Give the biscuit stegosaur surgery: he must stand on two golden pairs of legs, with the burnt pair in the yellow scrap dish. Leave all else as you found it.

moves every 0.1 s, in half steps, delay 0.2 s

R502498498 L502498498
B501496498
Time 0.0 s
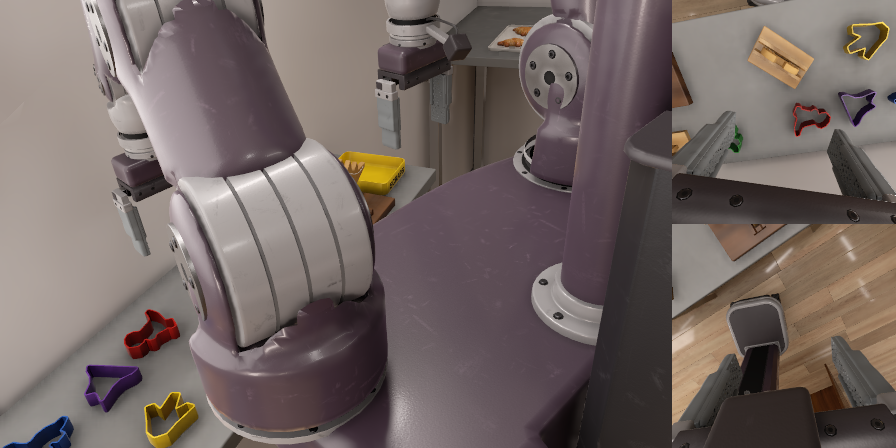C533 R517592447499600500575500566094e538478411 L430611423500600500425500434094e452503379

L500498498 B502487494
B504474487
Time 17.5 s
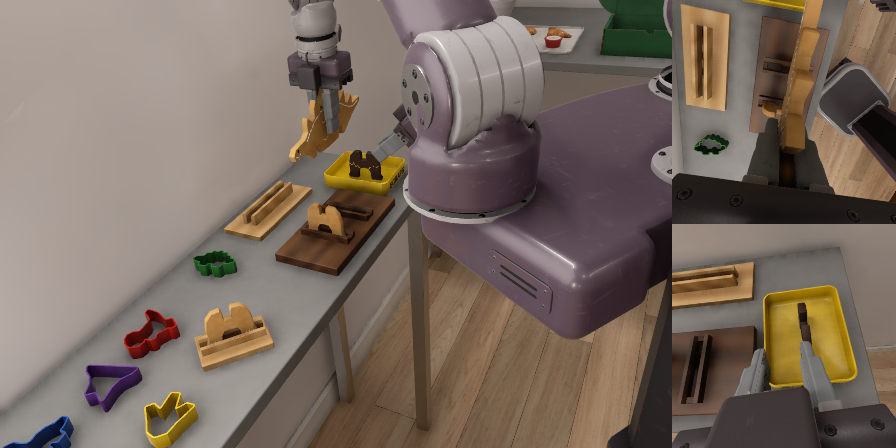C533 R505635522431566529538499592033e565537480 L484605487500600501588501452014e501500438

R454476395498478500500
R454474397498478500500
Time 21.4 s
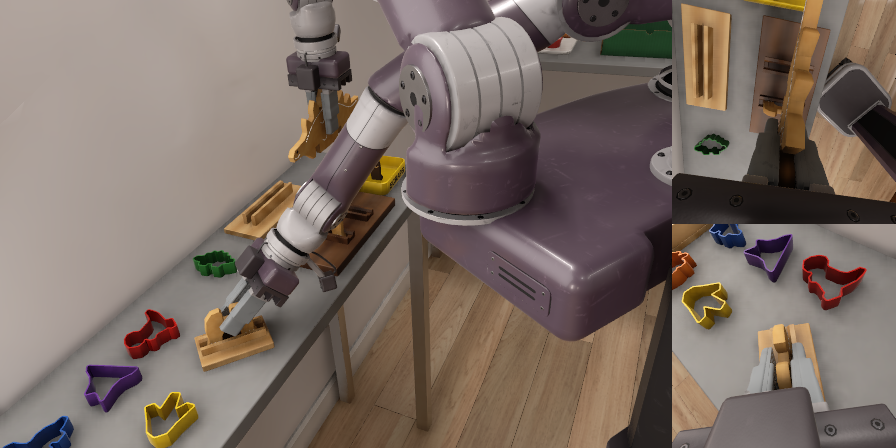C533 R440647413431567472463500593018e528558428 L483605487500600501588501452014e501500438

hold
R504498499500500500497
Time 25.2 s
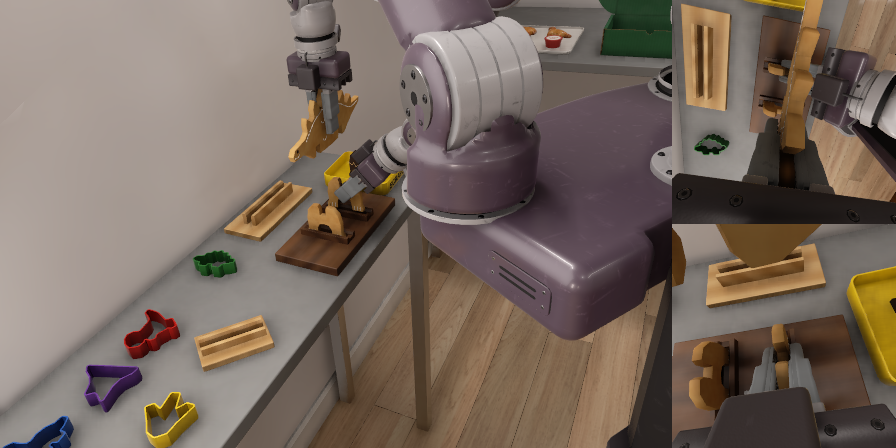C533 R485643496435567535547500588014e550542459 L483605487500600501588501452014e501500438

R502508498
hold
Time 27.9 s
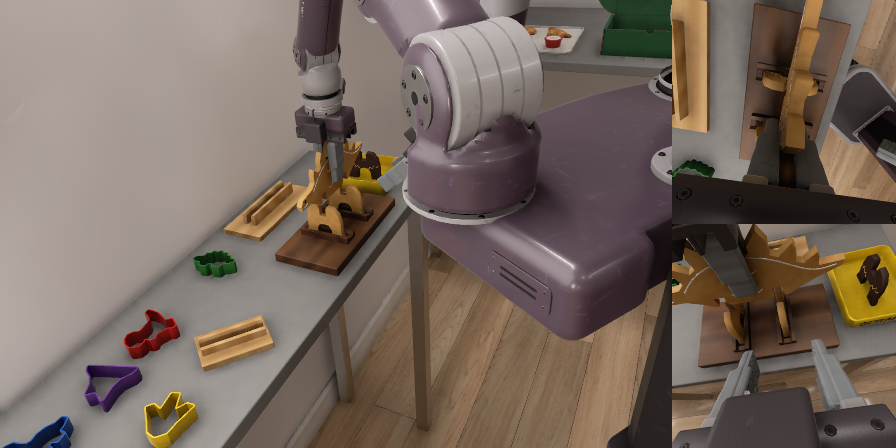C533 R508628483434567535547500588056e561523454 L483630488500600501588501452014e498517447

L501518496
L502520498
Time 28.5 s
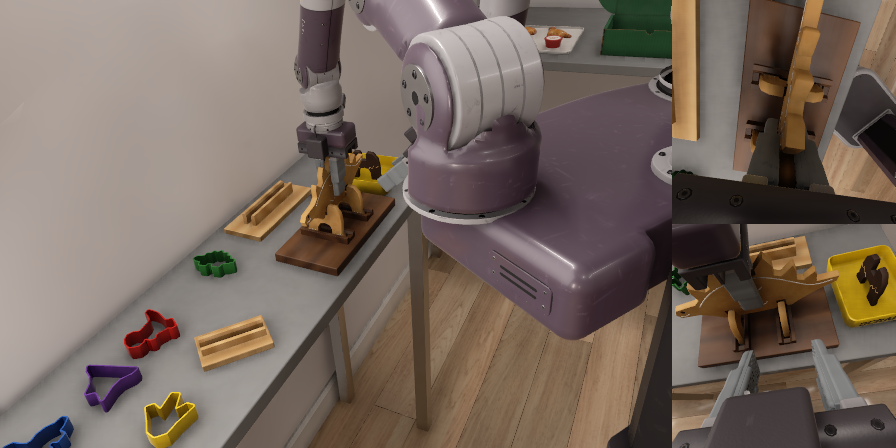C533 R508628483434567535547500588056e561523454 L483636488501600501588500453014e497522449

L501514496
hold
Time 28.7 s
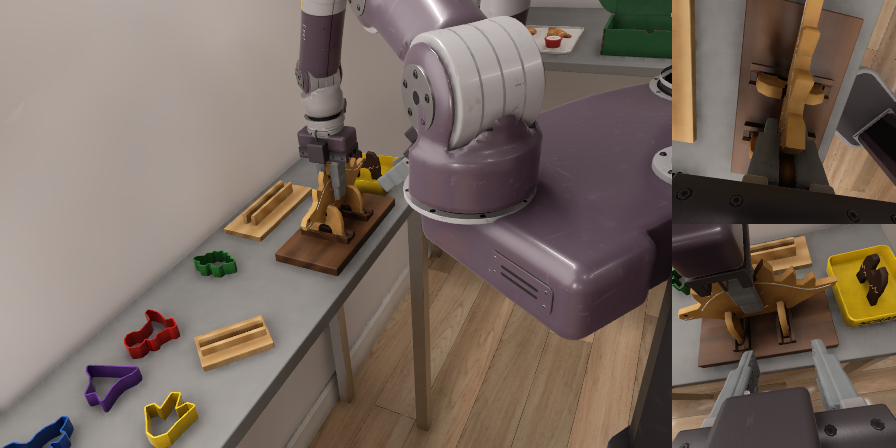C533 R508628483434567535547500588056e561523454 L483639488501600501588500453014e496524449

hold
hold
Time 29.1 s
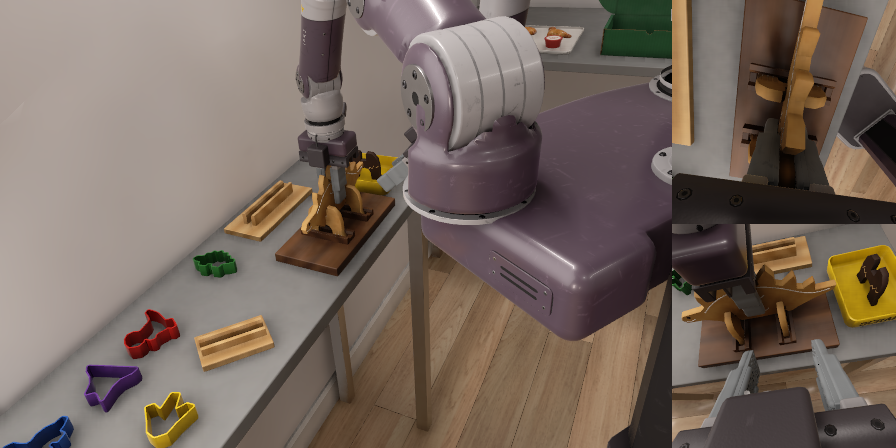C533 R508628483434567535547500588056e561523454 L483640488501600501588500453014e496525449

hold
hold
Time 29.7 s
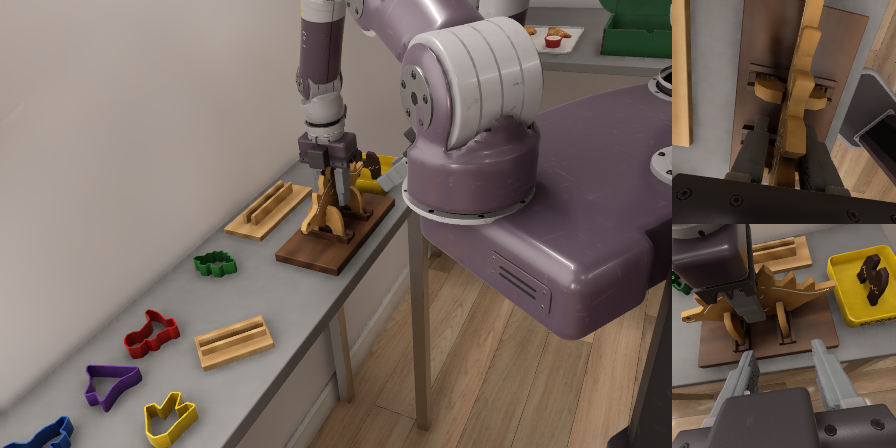C533 R508628483434567535547500588056e561523454 L483641487501600501588500453031e496525450

L502422500500500500507
L502414498
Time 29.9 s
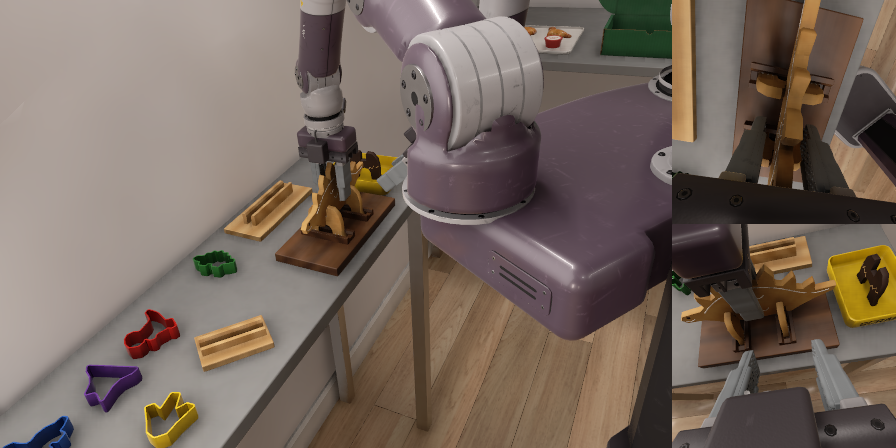C533 R508628483434567535547500588056e561523454 L483637487501600501588500453036e497522448

L503412496500500500515
L509410493
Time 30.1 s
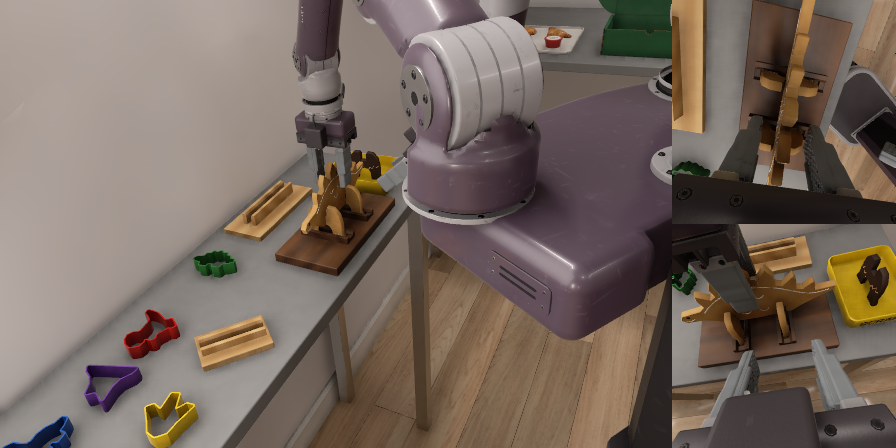C533 R508628483434567535547500588056e561523454 L483629488501600501588500453043e498516446

L515412492498500500507
L517430490
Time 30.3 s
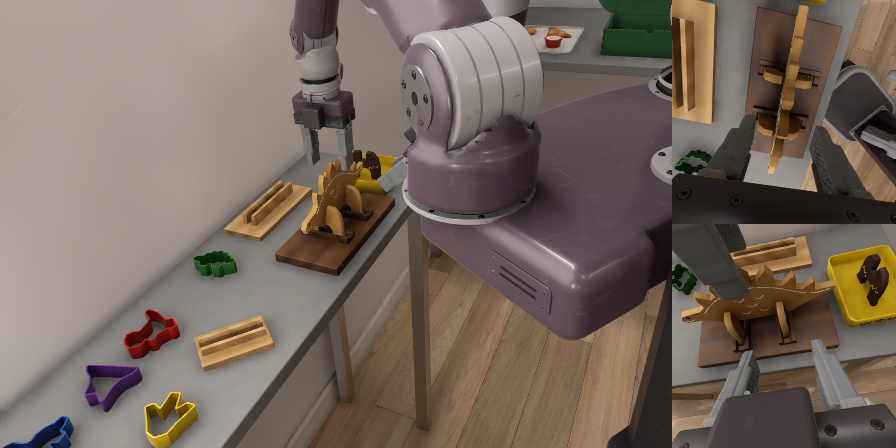C533 R508628483434567535547500588056e561523454 L483620487501600501588500453058e499509443

L513450492
L508472497
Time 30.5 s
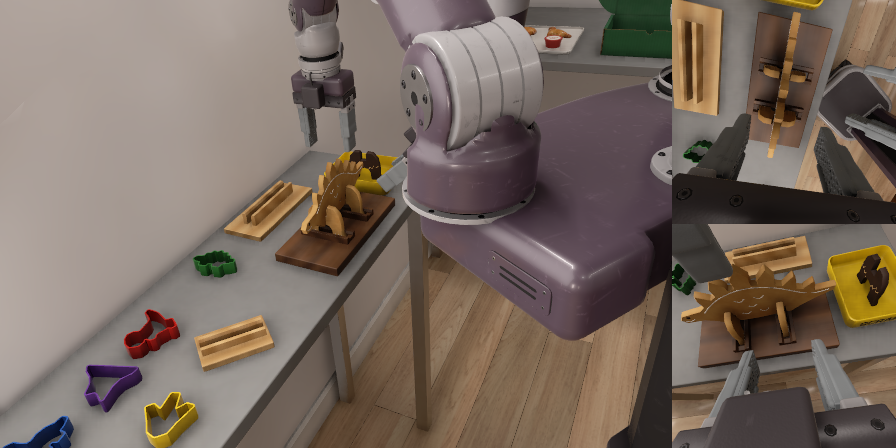C533 R508628483434567535547500588056e561523454 L485610487500600501588500453065e501503439

hold
hold
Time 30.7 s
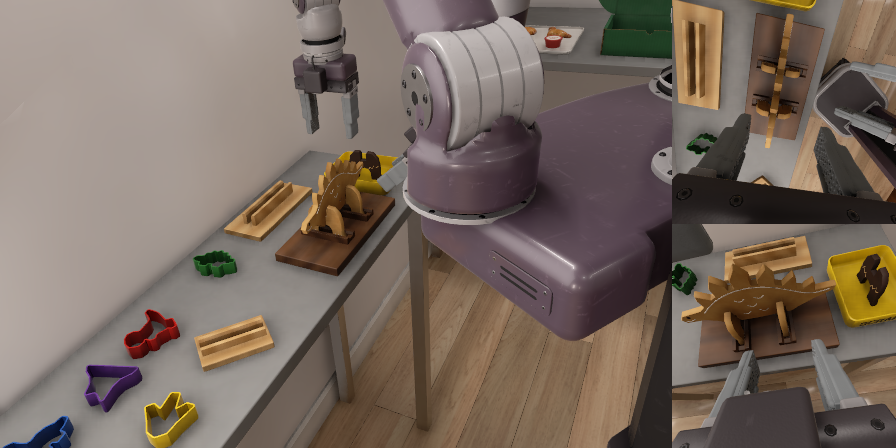C533 R508628483434567535547500588056e561523454 L486605486500600501588500453065e502499437

hold
hold
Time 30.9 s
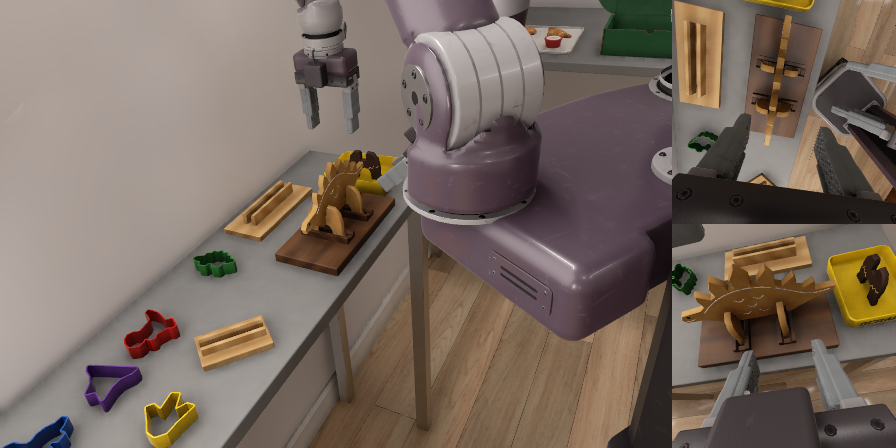C533 R508628483434567535547500588056e561523454 L486604486500600501588500453065e503499437

hold
hold
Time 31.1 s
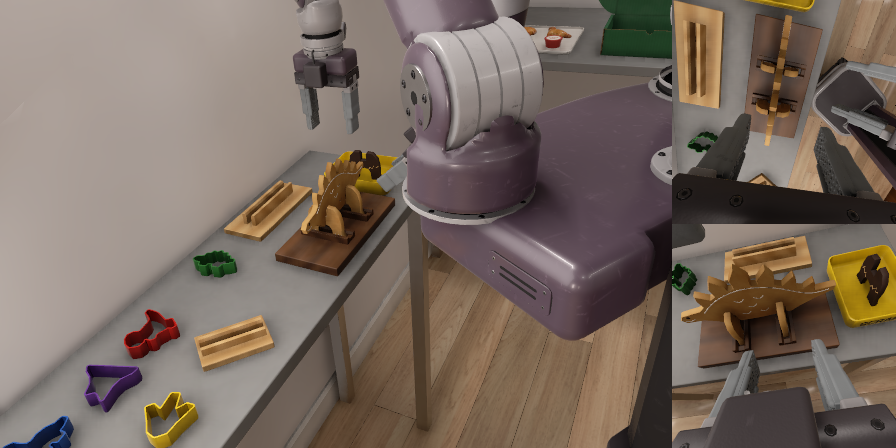C533 R508628483434567535547500588056e561523454 L486604486501600501588500453065e503499437

hold
hold
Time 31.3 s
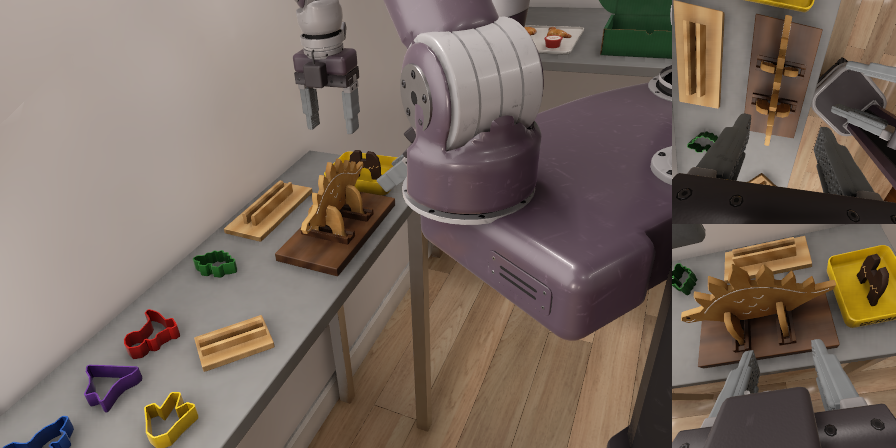C533 R508628483434567535547500588056e561523454 L486604486501600500588500453065e503499437

hold
L502498498
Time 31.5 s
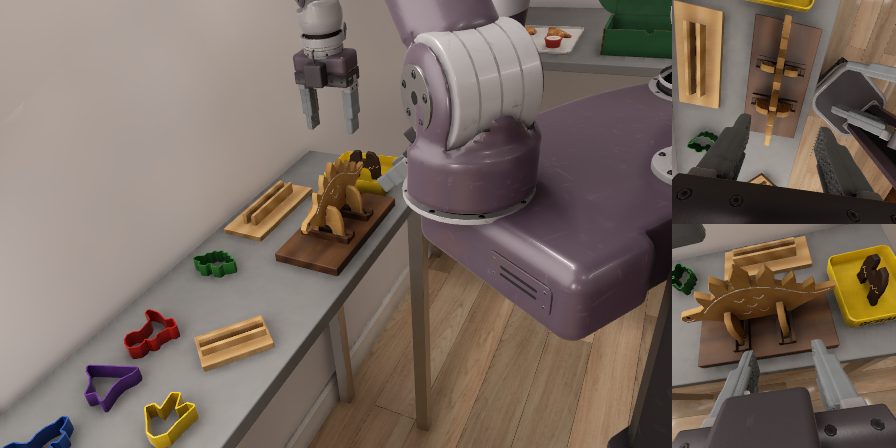C533 R508628483434567535547500588056e561523454 L486604486501600501588500453065e503499437

hold
hold
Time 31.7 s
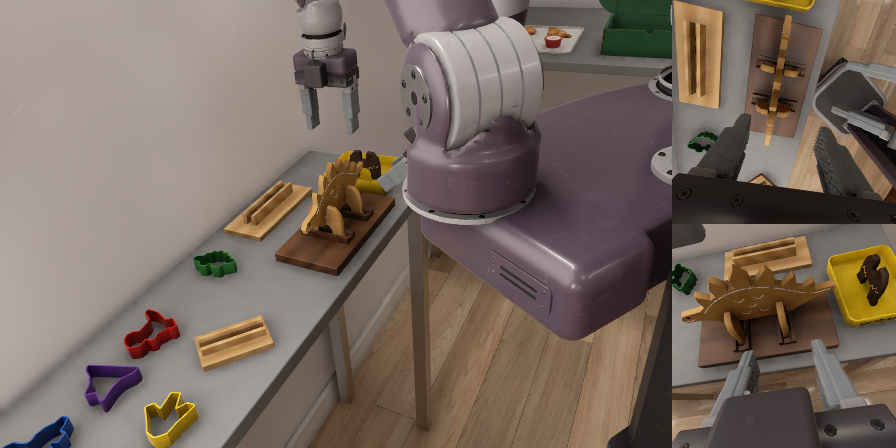C533 R508628483434567535547500588056e561523454 L486604486501600500588500453065e503499437

done
